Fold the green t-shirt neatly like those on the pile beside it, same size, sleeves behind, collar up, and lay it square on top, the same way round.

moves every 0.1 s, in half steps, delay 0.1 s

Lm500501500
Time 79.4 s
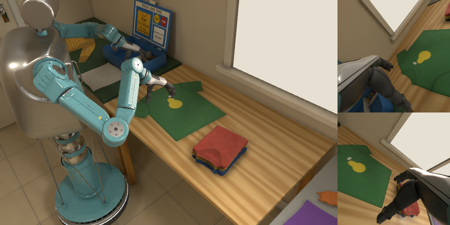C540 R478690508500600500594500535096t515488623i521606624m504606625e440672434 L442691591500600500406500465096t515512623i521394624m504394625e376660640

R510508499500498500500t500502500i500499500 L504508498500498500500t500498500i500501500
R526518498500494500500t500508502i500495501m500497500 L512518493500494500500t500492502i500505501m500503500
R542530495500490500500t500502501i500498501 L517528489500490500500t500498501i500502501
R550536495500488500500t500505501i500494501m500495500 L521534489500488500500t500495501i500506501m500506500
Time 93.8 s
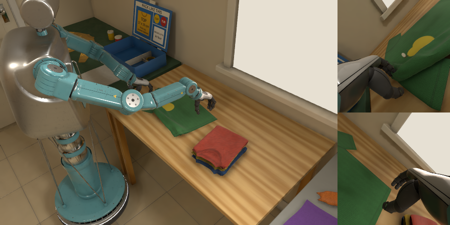C540 R530726525500600500586500551052t515513624i521581625m504580625e450669473 L449739581500600500417500444047t515481624i521420625m504418625e379683621

R500506500i500502500 L500446500i500499500m500502500e513478513
R500508500t500497500i500503500m500504500 L502446502t500506500i500497500m500499500
R500508500t500497500 L504458504t500505500i500496500m500497499
R500508500t500497500i500503500m500503500 L515472507i500496500
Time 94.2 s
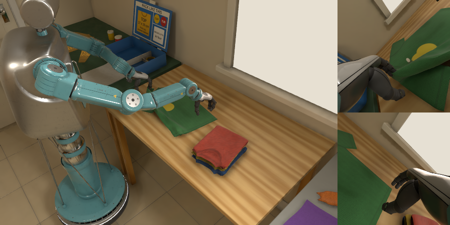C540 R530728525500600500586500551058t515510624i521583625m504584625e450669474 L450728581501600500417500444055t515488624i521418625m504418626e381679624

R500508500t500497500i500503500m500503500 L535484520500502502500t500506500i499493500m500494500
R500510500t500497500i500503500 L556490534500504500500t500503500i499495500
R500510500t500496500i500504500m500504500 L573494545500504500500t500506500i499492500m500494500
R500510500 L577498547500504500500t500503500
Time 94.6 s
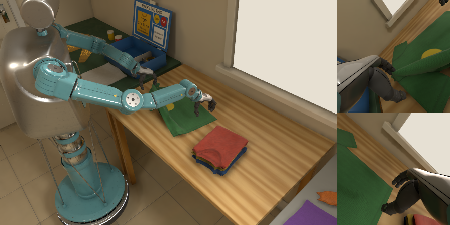C540 R530730525500600500586500551065t515507624i521587625m504587625e450669475 L458725586500600500416500446066t515493624i521411625m504411625e384676624

R500510500t500496500i500504500m500504500 L571502543t500506500i500493499m500494500e526478492
R500510500 L563508540500502498500e523482490
R500508502t500496500i500504500m500504500 L557516536500504498500t500505500i500495499m500494500e521490487
R500508500 L550524533t500504500i500496500e521496483
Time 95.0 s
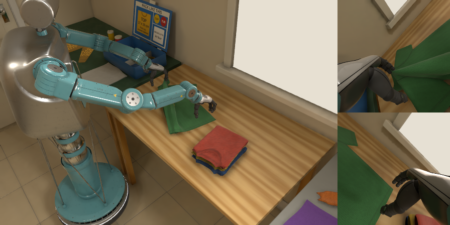C540 R530732526500600500586500551074t515503624i521591625m504591625e449669476 L474726596499600500415499448080t515499624i521403625m504405625e390671622

R500508500t500496500i500503500m500503500 L546528527m500499500
R500508500i500502500m501502500 L540528525502502498500t500502500
R500506500t500497500i500503500m501503500 L534528522i500501500
R500504500i500502500 L525522516500502500500i500503500
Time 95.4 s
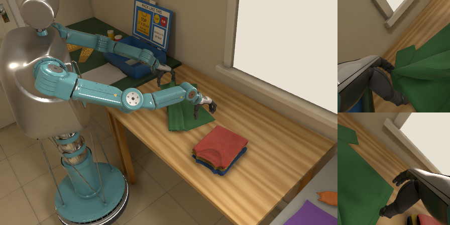C540 R530734526500600500586500551081t515499624i521595625m504595625e449669477 L483732602500600500414500449085t515502624i521401625m504404625e395671617

Rm500501500 L515512509
Li500503501
hold
hold
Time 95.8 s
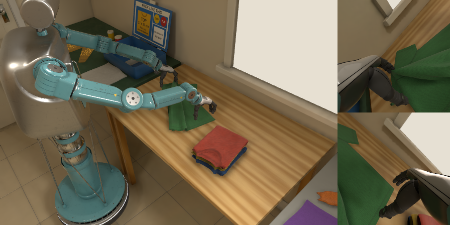C540 R530734526500600500586500551083t515498624i521596625m504596625e449669477 L485734603499600500414499449084t515502624i521403625m504404625e396671615

hold
Li500501500
L498500498
L489496493
L477492486
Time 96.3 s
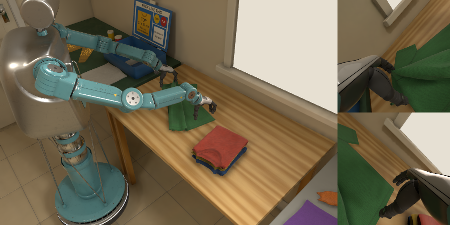C540 R530734526500600500586500551083t515498624i521596625m504596625e449670477 L484733602500600500414500449083t515502624i521405626m504404625e395671616

L469490480
L462488477i500499500
L458486475
L452488471e477504522
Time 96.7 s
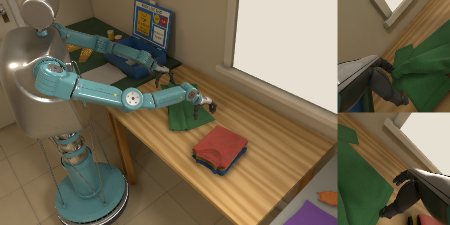C540 R530734526500600500586500551083t515498624i521596625m504596625e449670477 L478731598500600500414500449083t515502624i521404626m504404625e392673619

L448490470500500500500e477504520
L446492468e477508518
L443496464e479512513
L443498464e479512509
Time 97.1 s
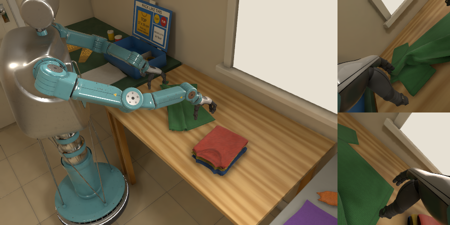C540 R530734526500600500586500551083t515498624i521596625m504596625e449670477 L465729591501600500414501449083t515502624i521404626m504404625e385675624

L441500464
L441504464
L442508466
L446510468
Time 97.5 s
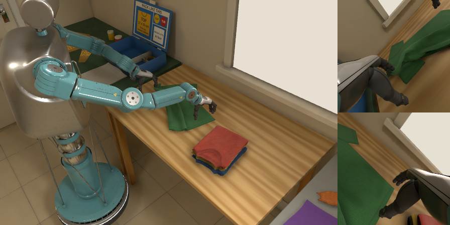C540 R530734526500600500586500551083t515498624i521596625m504596625e449669477 L454729584501600500414500449083t515502624i521404626m504404625e382677625

L448512470
L450514469e486514497
L454516473e488512497
L458516475e488514495
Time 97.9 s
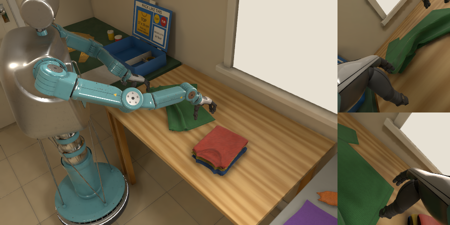C540 R530734526500600500586500551083t515498624i521596625m504596625e449669477 L443732577500600500414500449083t515502624i521404626m504404625e378681624

L462516479
L471512482
L483508489
hold
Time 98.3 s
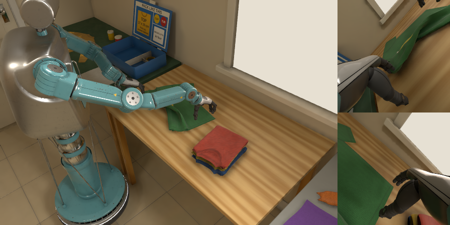C540 R530734526500600500586500551083t515498624i521596625m504596625e449669477 L436735573500600500414500449083t515502624i521404626m504404625e375684623

Li500501500
L500500500
hold
Lt500501500i499499500m500504500
Lt500504500i497495500m500523493
Lt500507499i495492499m501545474
Lt500508499i495492498m502545457
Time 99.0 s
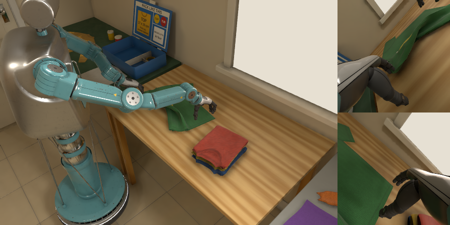C540 R530734526500600500586500551083t515498624i521596625m504596625e449669477 L436735573500600500414500449080t515505624i520401626m504418622e375684623

Lt500506499m501529457
Lm500510477
Lm501502490
Lm500500496
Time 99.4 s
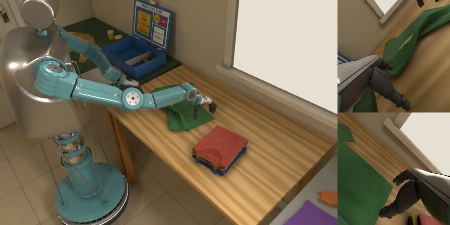C540 R530734526500600500586500551083t515498624i521596625m504596625e449669477 L436735573500600500414500449071t515512623i516396624m506456578e375684623

hold
hold
Rt500499500i499501500m500495500
Rt500496500i497505500m500478494
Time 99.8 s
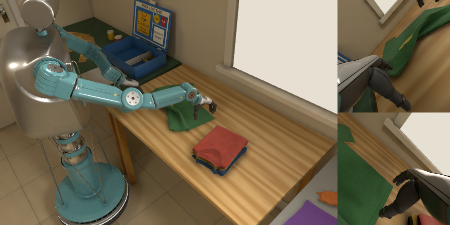C540 R530734526500600500586500551083t515498624i521596625m504596625e449669477 L436735573500600500414500449071t515512623i516396624m506456574e375684623

Rt500493499i495508499m501455474
Rt500492499i495508498m501455457
Rt501494499i498505499m499471457
Rm499488477
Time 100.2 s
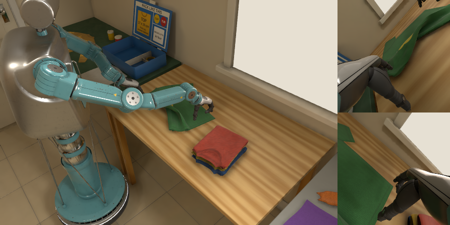C540 R530734526500600500586500551071t515490623i518602625m505549593e449669477 L436735573500600500414500449071t515512623i516396624m506456574e375684623

Rt500499500i498501500m501498493
Rt500499500m501499496
hold
Rt500501500
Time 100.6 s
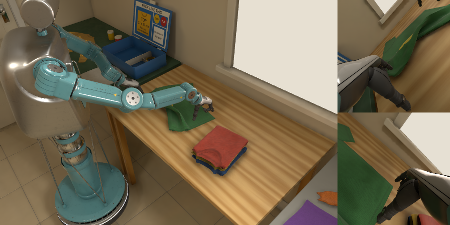C540 R530734526500600500586500551071t515488623i516605624m506544577e449669477 L436735573500600500414500449071t515512623i516396624m506456574e375684623

L508492505
R498500500t500502500i500499500 L517484513i500499500
L525478518
R498502500t500502501i500498501 L527474520t501499500
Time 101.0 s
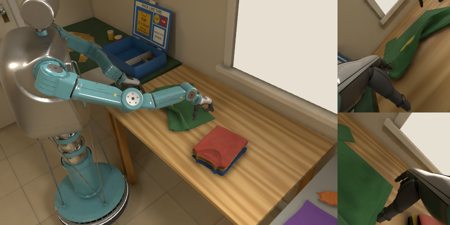C540 R530734526500600500586500551069t515490623i515604624m506543575e449670477 L438733575500600500414500449071t515512623i516396624m506456574e375683623

R498500502500502500500t500501501 L532474522500502500500
R496500502t500502501i500497501 L536476526t500498501i499501501
R498502502i500498501 L540482529e515476511
R498502502t500503501i500497501 L544486531t500498501i500503501e515476511
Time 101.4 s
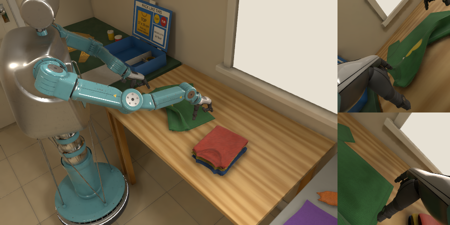C540 R529734526500600500587500550067t515491624i515602625m506543575e449670477 L445728580500600500413500450070t515511623i515396624m506456574e378680625

R498502502i500499500 L547492535500502500500
R496504500i500497500 L551498537t500497501i500502501
R498504500t500502501m500500499 L557500540500502500500t500494501i500503501m501500499
R498504502t500509502i500493501m500500497 L561504542500502500500t500499500i500501500m501500500
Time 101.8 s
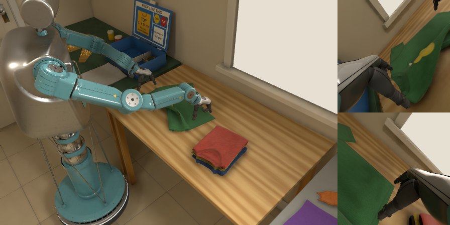C540 R529735526500600500587500550061t516493625i515596627m506543575e449671477 L455726587500600500413500451065t515508624i515399625m506456574e381676627

R498504502500502500500t500502500i500503499m500501500 L561504542500502498500t500498501i500502501
R498506502t500504501i500501500m500500499 L561504542500502498500t500492502i500509502m500500498
R498506500t499494498i499511497m500500501 L557506538500504498500t500497500i500500499m499500500e524484494
R498506500t499499499i499505498m500500501 L553506536t500495501i500502501m500500499
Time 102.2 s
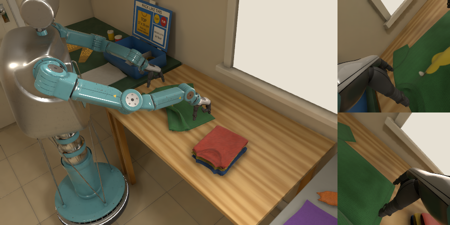C540 R528736527500600500587500549055t516498626i516593627m506544573e448671477 L468727596499600500412499452057t515502626i515405627m507456573e385673625

R500508500i500504498 L542508531t500506498i500494498m500500501
R500508500t500502500i500502499 L536508526t500501499i500500499
R500510500t500502499 L527518518
R500514500t500502499i500504498 L523526514t500497500i500503500
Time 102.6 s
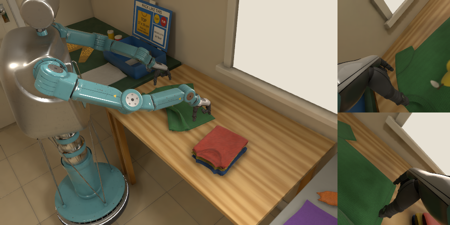C540 R528737527500600500587500549056t515497625i515593627m506544574e448671478 L477729602500600500412500453058t515503625i515404626m506456574e389671623

R500514500t501500500i500506498 L517538513t500496501i500505501
R500514500t500510501i500496500m500500498 L515542509t500500499i500501500
R500514500t500501500i500505498m501500500 L511544507t499500500i500501500
R500512500i500505498m500500501 L506540506500500500500t500494500i500507500m500501498
